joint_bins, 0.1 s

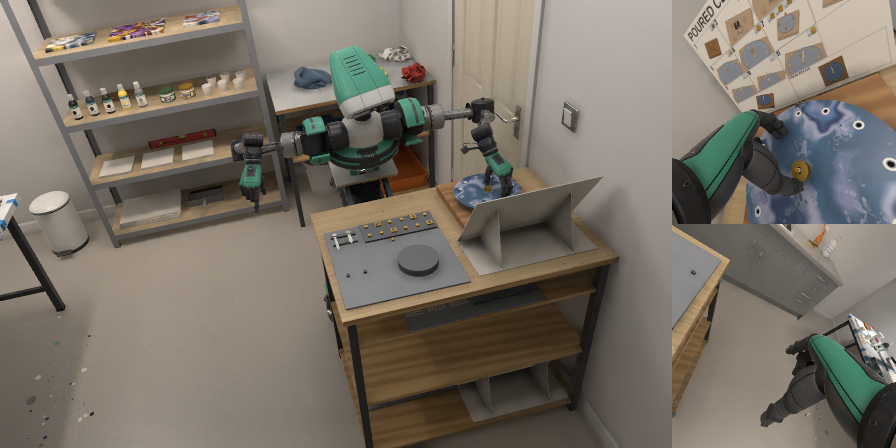R joints 118 106 -71 121 83 -90 32, 399 -475 178, 0 0 -100, 94 -35 0, 70, tips 15 -12 123, 16 102 125, 6 44 74, -10 40 66, -22 39 60. L joints 85 87 -59 117 67 -78 51, 514 395 79, -1 -1 -100, -94 -34 1, 72, tips 14 0 124, 24 -87 125, 6 -87 125, -10 -40 66, -21 -39 59. Torso joints 158. Base. Camera 2097 -417 1246, -80 10 -59, 21 97 -12

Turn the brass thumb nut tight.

128 128 128 128 128 128 128 185 128 128 128 128 128 128 128 128 128 128 128 128 128 128 128 128 126 128 126 127 128 127 147 128 126 128 128 128 128 128 128 128 128 128 128 128 128 128 128 128 128 128
